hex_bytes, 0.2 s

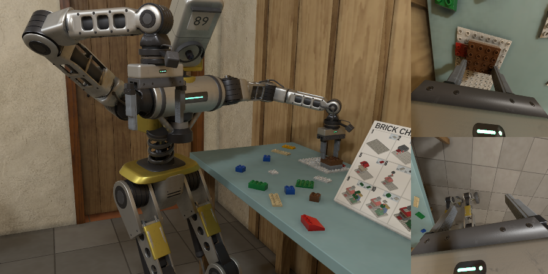R -103 154 803, 0 100 0, -75 0 -67, 110. L 531 440 1551, 0 100 0, -92 0 -39, 57. Base. Camera 497, 0 23 97, 100 -1 0

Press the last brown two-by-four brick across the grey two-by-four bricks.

8008008008008008000007F78027FF8098007FE58E800800800
